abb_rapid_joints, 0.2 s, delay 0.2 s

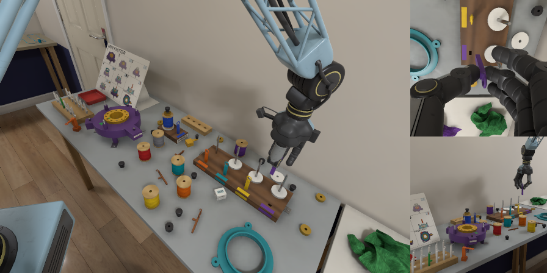R joints 65 33 -14 100 13 45 -32, 251 -665 219, 5 -5 -100, 60 -80 8, 3, tips 0 -9 173, 30 26 178, 0 17 176, -30 26 178. Torso joints 513. Base. Camera -113 -321 645, 75 -22 -63, -22 -97 8
MoveAbsJ [64.7,32.9,-13.5,99.9,13.5,45.0,-32.3], vmax, fine, tool0;
g_MoveTo 2.5;
Set_thumb [0.0,-9.2,173.3];
Set_index [30.3,26.5,178.4];
Set_middle [0.0,16.6,176.4];
Set_ring [-30.3,26.4,178.4];
Set_torso [513.4];
Set_base [0.0,0.0,0.0];

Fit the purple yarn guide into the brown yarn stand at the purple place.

MoveAbsJ [69.6,39.0,-11.6,101.0,15.8,38.0,-37.9], vmax, fine, tool0;
g_MoveTo 0.0;
Set_thumb [0.0,-0.4,169.3];
Set_index [30.3,27.1,179.1];
Set_middle [0.0,3.5,171.5];
Set_ring [-30.3,26.1,178.3];
Set_base [-0.1,0.0,0.0];
